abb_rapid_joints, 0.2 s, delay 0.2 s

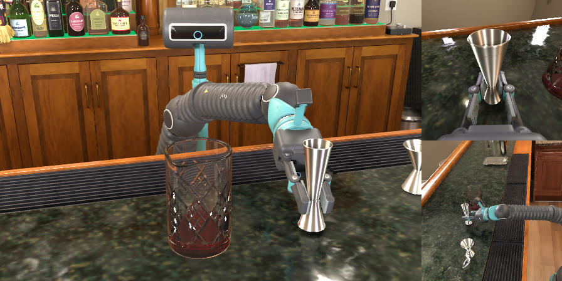R joints -17 20 58 -42 41 -136, 796 121 1029, 94 -17 -31, -18 -98 0, 20. Torso joints 138. Camera 1329 -164 1347, -90 23 -36, 25 97 0
MoveAbsJ [-17.3,19.5,57.7,-42.2,41.1,-136.4], vmax, fine, tool0;
g_MoveTo 20.4;
Set_torso [138.4];

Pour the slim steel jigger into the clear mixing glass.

MoveAbsJ [-17.2,19.2,58.8,-42.6,40.6,-135.7], vmax, fine, tool0;
g_MoveTo 0.0;
